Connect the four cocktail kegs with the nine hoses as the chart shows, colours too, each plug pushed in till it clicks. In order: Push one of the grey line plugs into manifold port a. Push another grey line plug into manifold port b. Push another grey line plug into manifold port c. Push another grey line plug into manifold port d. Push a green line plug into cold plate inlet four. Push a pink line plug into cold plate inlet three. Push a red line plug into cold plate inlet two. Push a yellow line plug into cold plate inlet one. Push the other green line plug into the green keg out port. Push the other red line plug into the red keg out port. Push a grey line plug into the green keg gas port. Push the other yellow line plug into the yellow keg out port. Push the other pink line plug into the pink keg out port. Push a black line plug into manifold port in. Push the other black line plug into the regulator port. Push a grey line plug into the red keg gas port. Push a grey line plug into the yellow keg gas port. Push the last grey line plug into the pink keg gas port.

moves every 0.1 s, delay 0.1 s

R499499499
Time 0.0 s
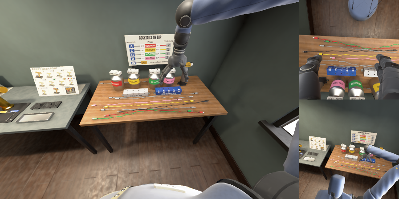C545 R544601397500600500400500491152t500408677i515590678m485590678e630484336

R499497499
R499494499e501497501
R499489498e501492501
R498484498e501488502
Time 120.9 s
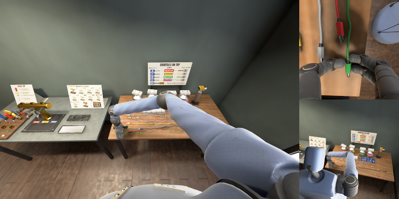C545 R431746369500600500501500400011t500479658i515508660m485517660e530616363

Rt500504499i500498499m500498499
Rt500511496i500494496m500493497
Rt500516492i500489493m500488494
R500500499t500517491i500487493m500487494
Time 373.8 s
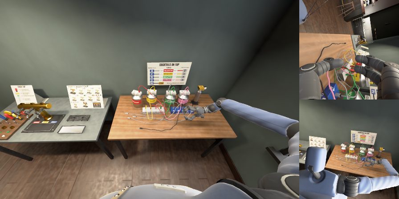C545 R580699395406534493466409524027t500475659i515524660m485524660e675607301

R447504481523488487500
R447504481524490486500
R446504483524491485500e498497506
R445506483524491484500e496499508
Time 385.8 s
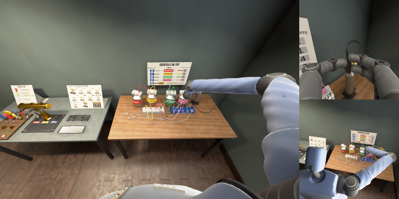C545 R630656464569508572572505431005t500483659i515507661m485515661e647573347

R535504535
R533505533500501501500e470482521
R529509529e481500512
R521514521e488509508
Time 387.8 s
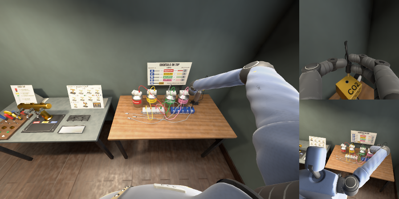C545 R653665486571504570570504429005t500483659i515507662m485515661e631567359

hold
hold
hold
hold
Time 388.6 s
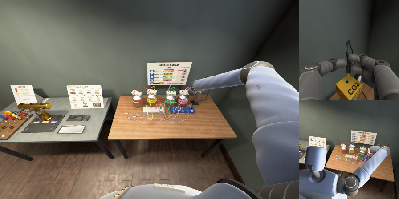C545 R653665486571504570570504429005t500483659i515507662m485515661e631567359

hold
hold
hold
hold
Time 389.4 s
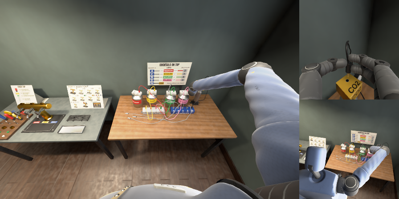C545 R653667487571503570570503429005t500483659i515507662m485515661e630568359

R499505499
R499504498
R499503498
R498504498
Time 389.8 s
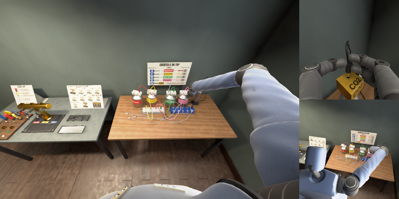C545 R653670487571504570570502429005t500483659i515507662m485515661e628570360

R498505498
R498506498
R498507498t500514492i500486491m500487493
R498509498t500516490i500485490m500486492
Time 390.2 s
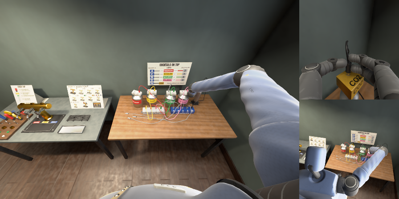C545 R653673487571503570570502429005t500483659i515507662m485515661e627572361

R499509498t500517489i500484489m500484491
R499510498
R499508499t500517490i500484490
R499506498
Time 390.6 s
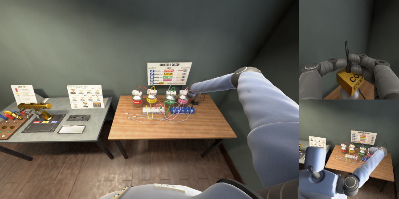C545 R653675488571503570570502429005t500483658i515507662m485515661e626575362

R499502498
R499498498
R499498498500500499500
hold
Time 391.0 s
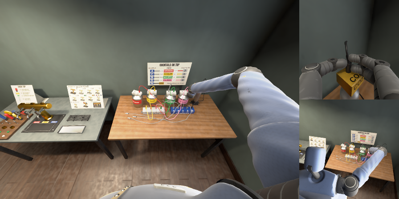C545 R653675488571504570570502429005t500484658i515507662m485515661e627574361

hold
hold
hold
hold
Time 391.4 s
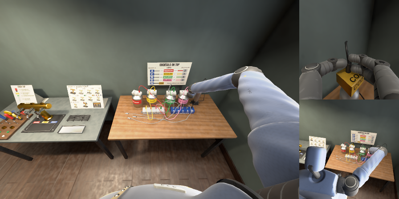C545 R652675487571503570570502429005t500483658i515507662m485515661e626574361

hold
R498498498m500485492
Rt500512493i500491493m500490494
Rt500501497i500505497m500500497
R496498496t500492500i500515499m500508499
R490495490t500490501i500516499m500509500
R483491481t500490501i500514499m500509500
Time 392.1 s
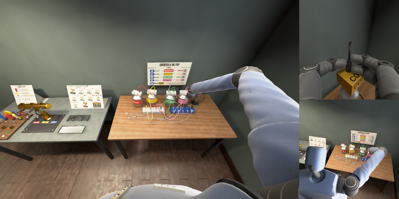C545 R651675486571503570570502429014t500480658i515515660m485518659e626574360

R480484472499499502500t500496500i500507499m500504500
R478479465498498504500i500502500
R480475459497496507500t500501500
R480474455495493511500
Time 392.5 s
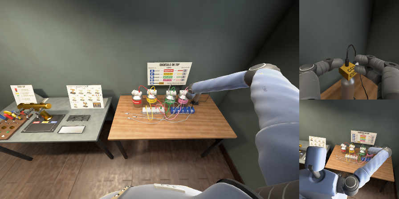C545 R643668474569509572572503431029t500474658i515525660m485524660e637568355

R477477454494492513500
R473483455494493514500e539474466
R469489456493494515500e546495458
R468493456493494516500e544504455
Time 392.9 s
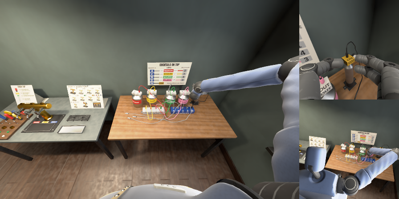C545 R634661457559525577577511438028t500474658i515525660m485525660e655553342

R467494457494494517500
R465495458494495517500
R463495460493496517500
R462496461492497517500
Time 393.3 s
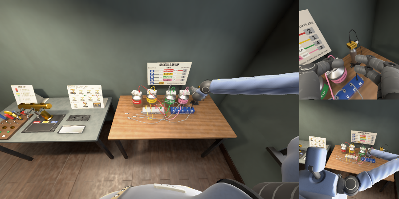C545 R617659437542548577577526442028t500474658i515525660m485525660e670555325

R461498463491499517500e507499491
R460499465491501517500e501497499
R457500468490502517500e497495506
R454501471489503516500e491495513
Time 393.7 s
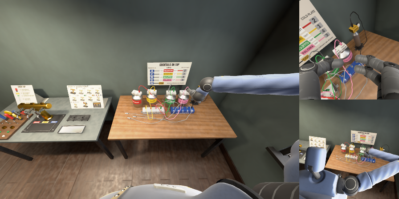C545 R601659421526565571570538439028t500474659i515525660m485525660e673555321

R450503478489504515500e484496522
R448505483489505514500e478495528
R447506486489506512500e471490533
R447506487488507511500e468491534
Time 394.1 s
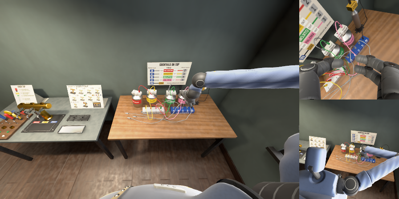C545 R580661412515579559557542429028t500474659i515525660m485525660e666551330

R447507488488508510500e466496534
R447509487489508509500e465500532
R447509487489508508500e462502532
R448509488489508507500e462505530
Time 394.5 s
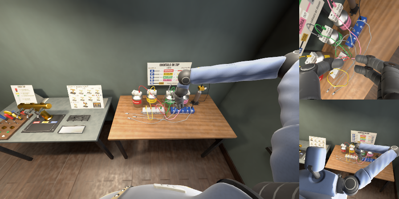C545 R557666406509589544542537417028t500474659i515525660m485525660e651549346

R448508489490508506500e459496529
R447510488490508505500e452489530
R447510488491508504500e454498527
R447510488491508503500e456507524
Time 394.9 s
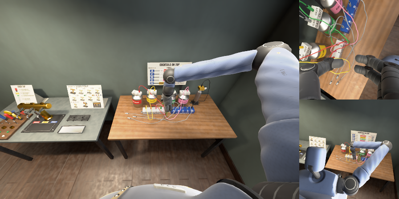C545 R535671401506595529528526408028t500474659i515525660m485525660e631546359

R449511488492508503500e455509522
R449511489493508503500e456505519
R449511489493508503500e456507517
R448514490494508502500
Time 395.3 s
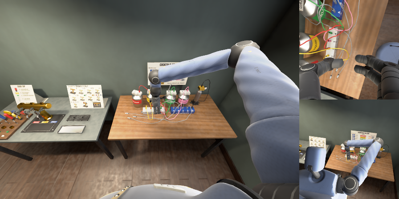C545 R513676396505598517516516403028t500474659i515525660m485524660e610548369

R449517496495507502500
R451521501495507502500
R454523507496507502500
R455525512497507503500e460525507
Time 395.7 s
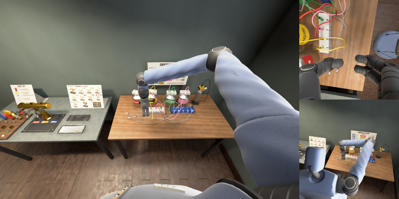C545 R494683394504600509505509401028t500474659i515525660m485525660e590556376

R457527515497507502500e459525505
R459528518498506502500e459527503
R460529520499506502500e459526501
R461530521499507502500
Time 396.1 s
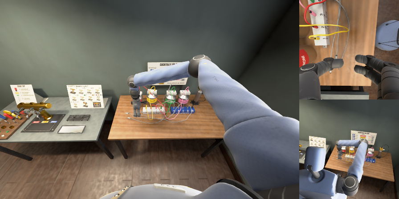C545 R473698402502600502494502400028t500474659i515525660m485525660e571567378

R462530521499507501500
R463530522500506501500
R464533521501505501500
R467535520501505501500
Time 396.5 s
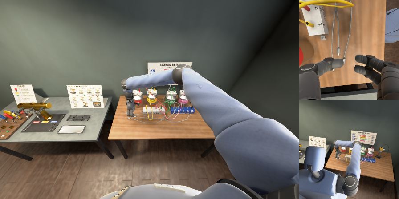C545 R459710410501600499485499401028t500474659i515525660m485525660e551578376

R474536516502505501500
R482537511502505501500
R491533505
R498526502502502500500
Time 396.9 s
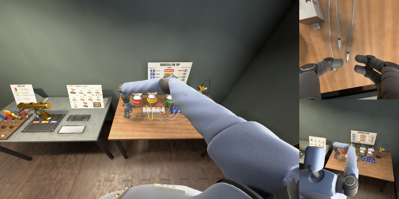C545 R447726417500600498477498403028t500474659i515525660m485525660e533591371

R501514500
hold
hold
hold
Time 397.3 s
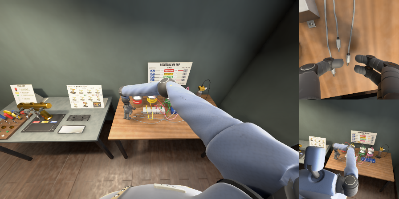C545 R446733418500600500475500403028t500474659i515525660m485525660e530596369

hold
hold
R500499499
R501500500
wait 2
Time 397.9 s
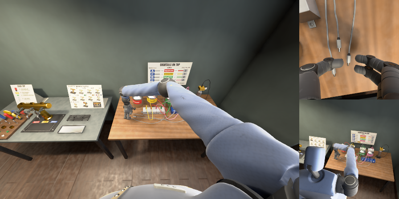C545 R446733418500600500475500403028t500474659i515525660m485525660e531596369

hold
R501509499
R502520499500501500500
R501525499
R500524499
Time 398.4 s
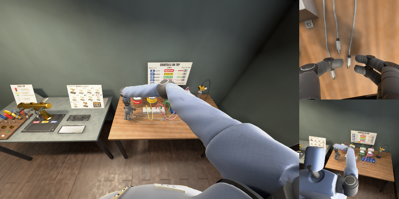C545 R447737418500600500475500403028t500474659i515525660m485525660e529600368

R500519498
R501513499501501500500
R500506499
hold
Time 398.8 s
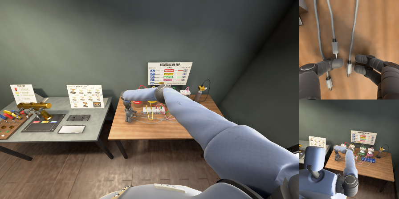C545 R448747418500600500474500404028t500474658i515525660m485524660e526606365

Rm500500501
hold
Rt500500501
hold
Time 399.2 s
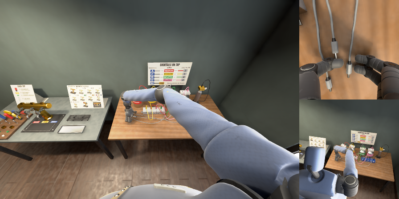C545 R447747418500600500473500404027t500474658i515524659m485524659e526606365

hold
Rt500505501i500496501m500496501
hold
Rt500504500i500496500m500495500
Rt500503500i500495500m500495500
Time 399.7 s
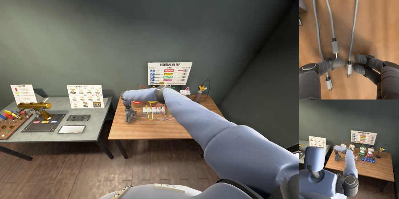C545 R447747418500600500473500404022t500478659i515522660m485522660e526606366

Rt500503500i500495500m500495500
hold
Rt500503501i500496501m500496501
Rt500503501i500496501m500496501
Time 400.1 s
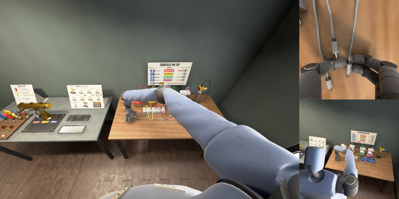C545 R447747418500600500473500404014t500481658i515517659m485517659e526606365

Rt500498500i500496500m500501500
Ri500495500
Ri500495500
hold
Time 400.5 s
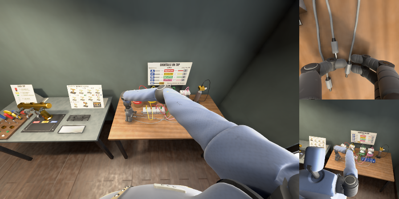C545 R447747418500600500473500404011t500481658i515513659m485516659e526606366

Ri500496501m500501501
Ri500496501
Ri500496501
Ri500496501
